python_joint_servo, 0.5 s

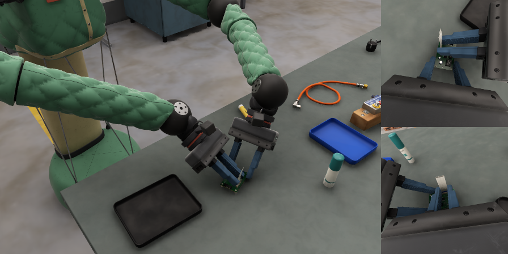R joints 97 32 -119 90 -154 40 93, 1022 -127 31, 84 14 -53, 16 -99 0, 16. L joints 75 16 -78 60 101 -59 134, 1008 -90 18, 10 -64 -76, -99 -16 0, 44. Torso joints 654. Camera 1306 -580 637, -53 55 -65, 74 68 -2
right.servo_j([1.689, 0.560, -2.080, 1.563, -2.685, 0.695, 1.620])
right.gripper.move(0.016)
left.servo_j([1.314, 0.278, -1.353, 1.052, 1.761, -1.032, 2.344])
left.gripper.move(0.044)
torso.move(0.654)

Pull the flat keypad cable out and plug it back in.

right.servo_j([1.704, 0.554, -2.098, 1.563, -2.663, 0.688, 1.619])
right.gripper.move(0.012)
left.servo_j([1.313, 0.278, -1.355, 1.052, 1.758, -1.030, 2.345])
left.gripper.move(0.034)
